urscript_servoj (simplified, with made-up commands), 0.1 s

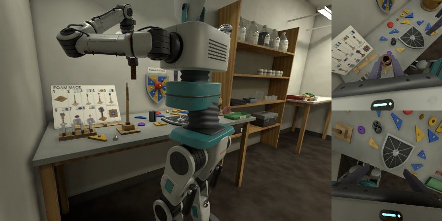R joints -16 132 36 135 -51 72 -123, 294 -229 1077, 0 0 -100, 0 -100 0, 128. L joints 87 44 -45 123 97 -100 30, 400 105 1175, 32 -40 -86, -76 -64 1, 31. Torso joints 390. Base. Camera -383 644 1100, 67 -71 -21, -72 -69 3
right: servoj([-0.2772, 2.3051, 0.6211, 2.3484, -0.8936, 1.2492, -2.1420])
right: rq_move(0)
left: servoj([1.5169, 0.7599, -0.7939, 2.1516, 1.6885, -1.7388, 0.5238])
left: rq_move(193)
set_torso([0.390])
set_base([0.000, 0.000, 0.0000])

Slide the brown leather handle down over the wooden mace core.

right: servoj([-0.2800, 2.3051, 0.6195, 2.3501, -0.8971, 1.2456, -2.1404])
left: servoj([1.5341, 0.8067, -0.8109, 2.0990, 1.6609, -1.7362, 0.4979])
left: rq_move(209)
set_torso([0.391])
